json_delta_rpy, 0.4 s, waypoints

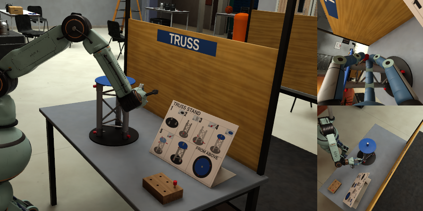R 535 -229 990, 80 56 -22, -24 -4 -97, 6, tips 0 -22 146, 5 2 148, -5 1 147. Base. Camera -548 -1309 1484, 70 63 -33, 68 -73 6

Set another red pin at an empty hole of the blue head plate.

{"arm": {"position": {"x": 0.8, "y": 4.6, "z": 0.9}, "grip": 0.10, "thumb": {"thumb_x": 0.0, "thumb_y": 13.8, "thumb_z": -6.0}, "index": {"index_x": -21.9, "index_y": -11.0, "index_z": -15.5}, "middle": {"middle_x": 21.0, "middle_y": -10.4, "middle_z": -15.3}}}
